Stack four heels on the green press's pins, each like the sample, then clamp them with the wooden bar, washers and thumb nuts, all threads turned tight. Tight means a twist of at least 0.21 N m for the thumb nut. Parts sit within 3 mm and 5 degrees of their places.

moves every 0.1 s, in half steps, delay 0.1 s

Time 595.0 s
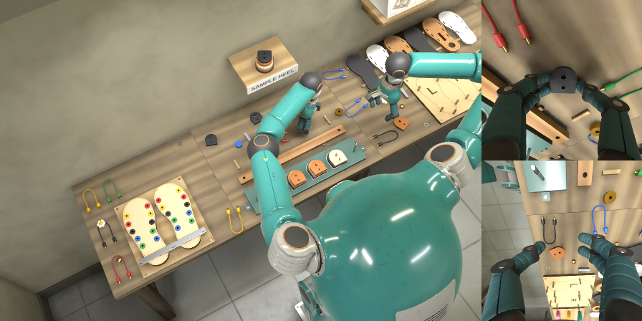C562 R603832469501600500454500589051t500466645i512533647m488533646e675774455 L543864477499600498528502596039t500531646i512475647m488475647e503797416

L510446454500526500500t500490497i500507498m500507497
L514450423500536500500
L518462398500544500500t500491498i500507499m500508499
L519468386500548500500t500494499i500505499m500505499
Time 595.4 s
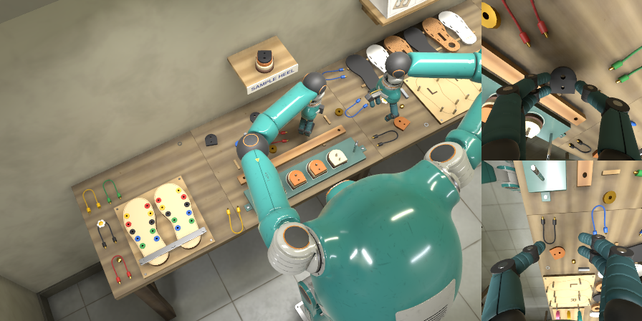C562 R603832469501600501454500589051t500466645i512533647m488533646e675774455 L545854465499600499548502588036t500529645i512475646m488476646e491793412

L520470384500550500500i500504499
L519474386498552499500
L516478389498554499500
L511494417497546501500
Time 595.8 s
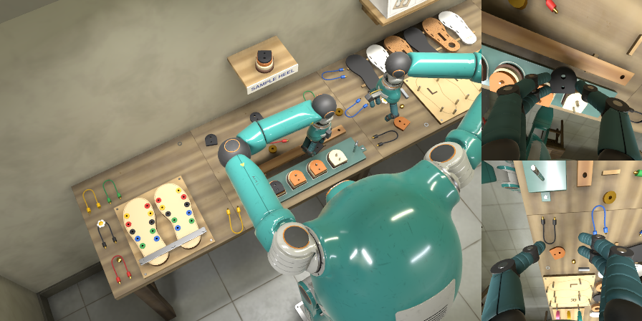C562 R603832469501600500454500589051t500466645i512533647m488533646e675774455 L549848440499600500577501563037t500530646i512475647m488476647e481791408

L506514447497536501500
L505520474497522501500
L503514492498510499500
L500508500
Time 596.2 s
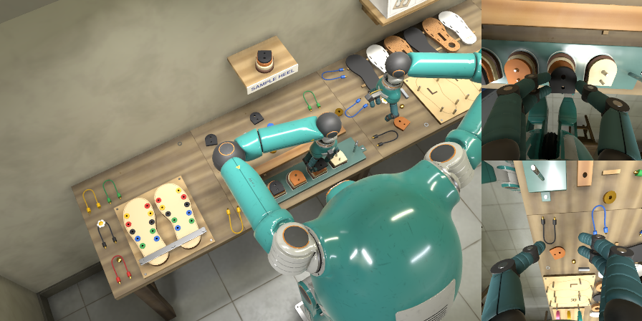C562 R603832470501600501454500589051t500466645i512533647m488533646e675774455 L551850429498600500590502544037t500530646i512475646m488476647e480793407

hold
hold
L500500500
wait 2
L497502498
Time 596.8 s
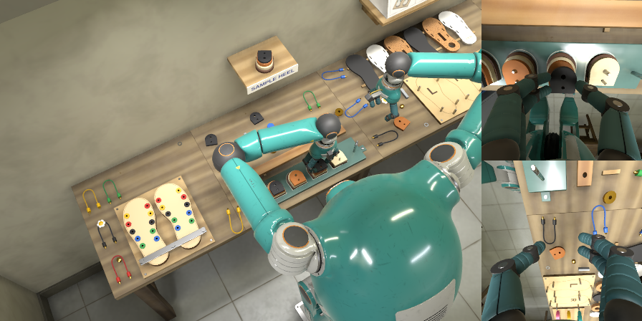C562 R603832469501600501454500589051t500466645i512533647m488533646e675774455 L550851429499600500590501544037t500530646i512475646m488476647e480794407

L494502498
L496504500
L498504499
L500504500
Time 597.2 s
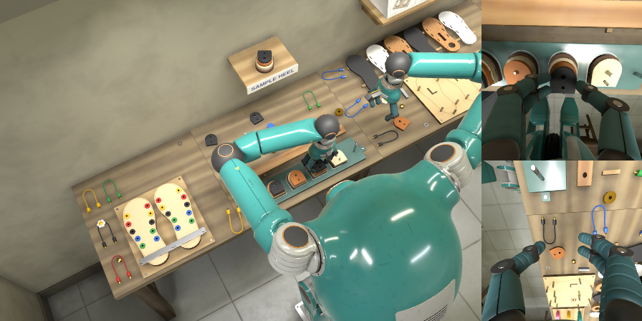C562 R603832469501600501454500589051t500466645i512533647m488533646e675774455 L550851429499600499590501544037t500530646i512475646m488476647e479794407

L500504500
L500506500
L500508500
L502508501
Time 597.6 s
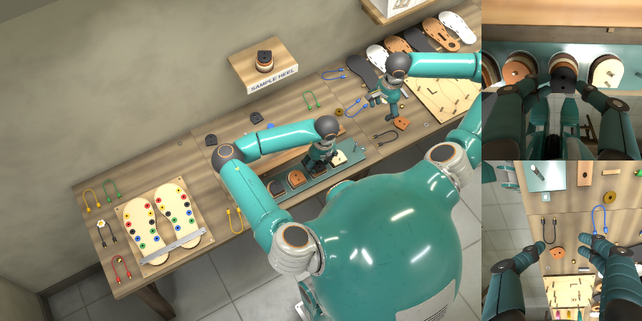C562 R603832469501600501454500589051t500466645i512533647m488533646e675774455 L549853429499600500590501544037t500530646i512475646m488476647e479795407

L500506500t500495499i500503499m500503499
L500504500t500498500i500501500m500501500
Lt500501500i500499500m500499500
L500502500t500502500i500498500m500498500
Lt500503500i500497500m500497500
Lt500504500i500496500m500496500
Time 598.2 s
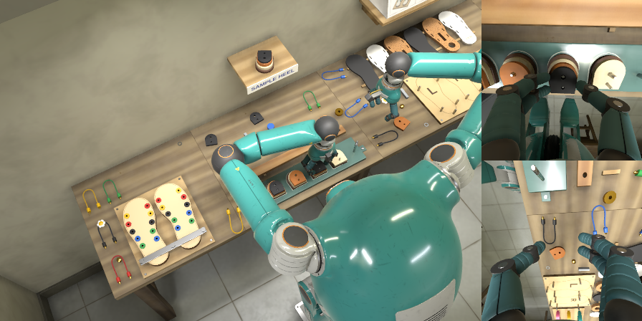C562 R603832469501600501454500589051t500466645i512533647m488533646e675774455 L550854429499600500590501544040t500531646i512474647m488474647e479795406

hold
Rt500496500i500503500m500503500 Lt500501500i500496500m500495500
R504498500500496500500 L500492500t500499500
R512498500500490500500t500497500i500503500m500503500 L497480498
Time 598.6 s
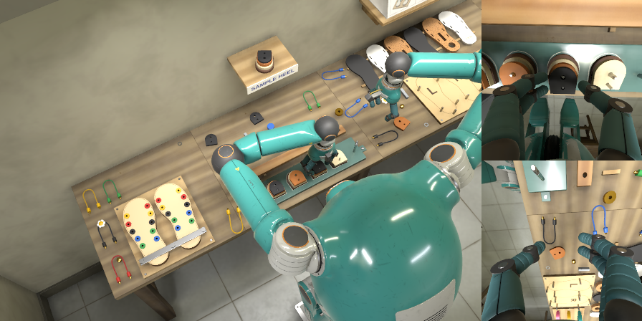C562 R603832470501600501454500589053t500464646i512534647m488534646e675773454 L550854429499600499590501544048t500534646i512470647m488470647e479795407

R536524504500480500500 L479458489m500499500
R562556511500472500500 L456442476
R585564523502466501500 L426448464
R594556532502464501500 L400466455
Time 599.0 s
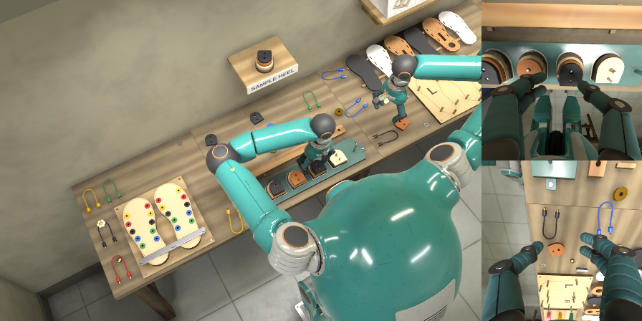C562 R613839471501600500440500580057t500462645i512536646m488536646e683769446 L543844426499600500590501544048t500533646i512468647m488468647e470789401

R575550527502470501500 L388478449
R546548517502480501500 L385482450
R522536510500490500500 L384482452
R507522504 L384482454498500499500
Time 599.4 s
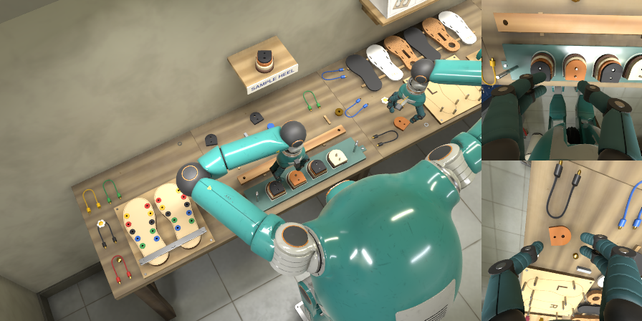C562 R627850477499600502426499567057t500462645i512536646m488536646e687766440 L518839415499600500590501544048t500533646i512468647m488468647e450785378

L386480455
L384478454
R500500500 L383478456500500500500
L387478461
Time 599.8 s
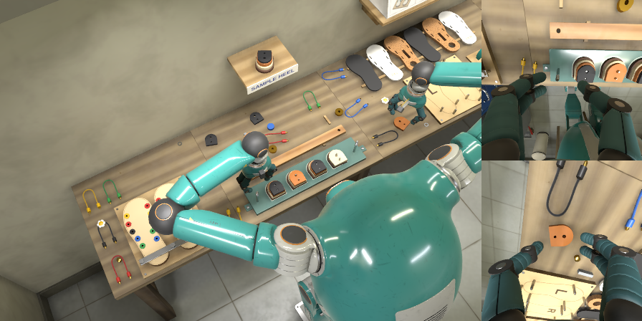C562 R627852477499600501425499567057t500462645i512536646m488536646e687766441 L493834405500600500590500544048t500533646i512468647m488468647e440777348

L400484467
L417492473
L443504482
L469512489
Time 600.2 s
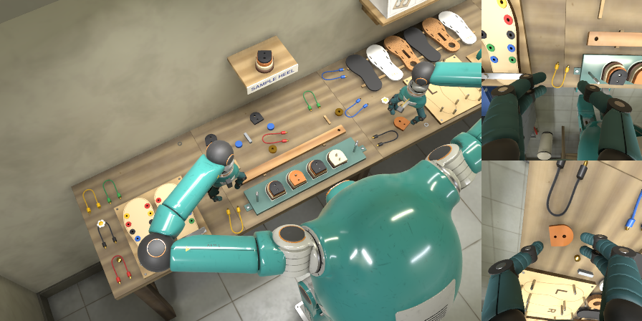C562 R627852477500600501425499567057t500462645i512536646m488536646e687766441 L472832398501600500590500544048t500533646i512468647m488468647e440771330

L488510497
R500500500500498500500 L497504501
hold
hold
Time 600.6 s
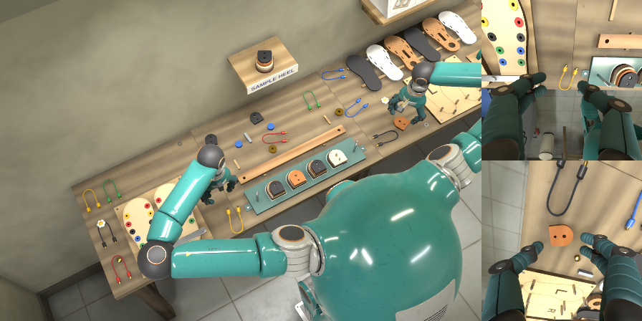C562 R627852477500600501425499566057t500462645i512536646m488536646e687766441 L470833398500600500590500544048t500533646i512468647m488468647e440771329

R502510501
R503522502
R503530502
R502534501
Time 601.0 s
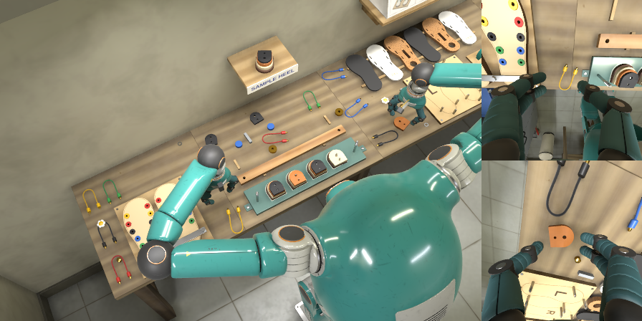C562 R628855477500600501425499566057t500462645i512536646m488536646e687768442 L470833398500600500590500544048t500533646i512468647m488468647e440771329

R500534500
R500530500
R502520501
R500512500t500504500i500496500m500496500
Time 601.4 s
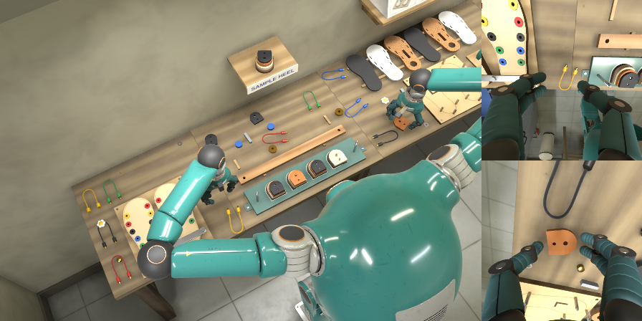C562 R628862477500600501425499566057t500462645i512536646m488536646e686772443 L470833398500600500590500544048t500533646i512468647m488468647e440771329

R500506500t500505500i500495500m500495500
R500504500t500505500
Rt500505500i500495500m500495500
Rt500505500i500495500m500495500
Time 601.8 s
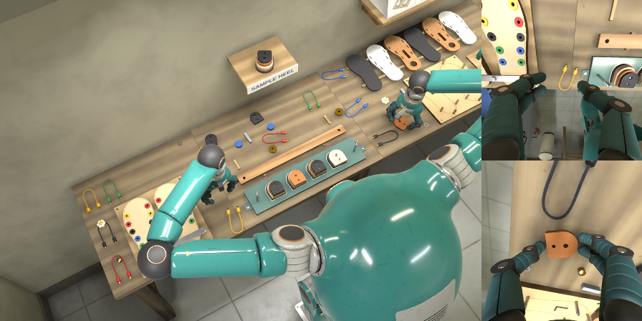C562 R628863477500600501425499566049t500466646i512532647m488532646e686772444 L470833398500600500590500544048t500533646i512468647m488468647e440771329

Rt500505500i500495500m500495500
Rt500501500i500495500m500500501 L500500500
R499500502t500502500i500499500m500499500
R499494502t500506499i500498499m500496499
R498480499t500510497i500495498m500493498
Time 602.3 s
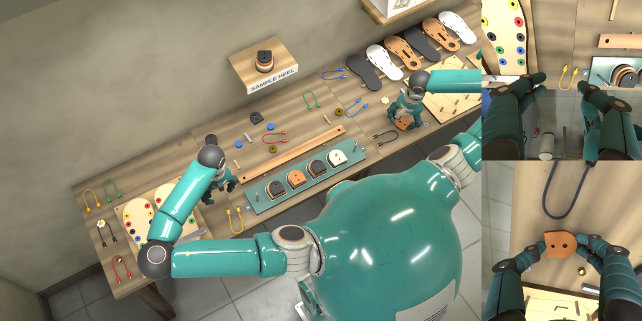C562 R628863478500600501425499566045t500467646i512529647m488530647e686772444 L470833397500600500590500544048t500533646i512468647m488468647e440771329

R493448496502502501500t500511497i500493498m500492498
R480420490503504499500
R454412475500508500500t500510498i500492499m500492498
R426418460498512499500
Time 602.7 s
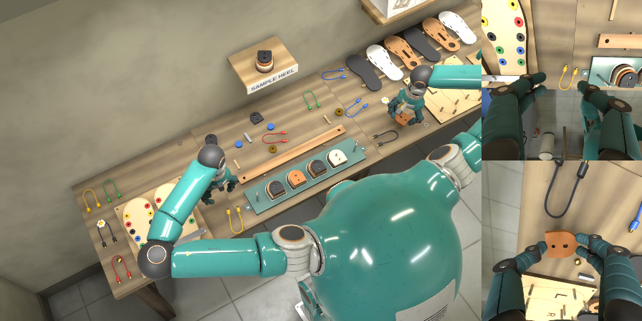C562 R624850476500600503426498568042t500469645i512528646m488529647e686767442 L470833397500600500590500544048t500533646i512468647m488468647e440771329

R406436447498514499500e464528548
R394456439499514502500
R389474436499514502500
R387486432499516502500
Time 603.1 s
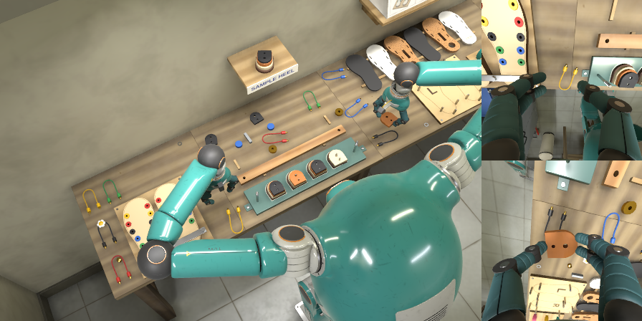C562 R604838463500600502433498575042t500469645i512528647m488529646e675776455 L470833397500600500590500544048t500533646i512468647m488468647e440771329

R385492431499518502500
R388500430497520501500
R391514430498522499500
R402530435499522502500
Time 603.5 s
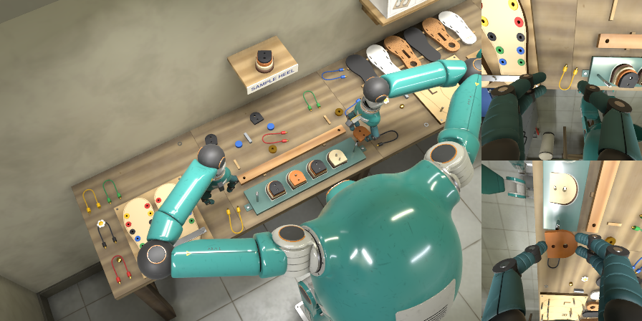C562 R579837449501600502444499583042t500469645i512528647m488529646e645789470 L470833398500600500590500544048t500533646i512468647m488468647e440771329

R437542455499516502500
R472546477499510502500e465528503
R493534493499506502500e493516500
R498518499e501510498
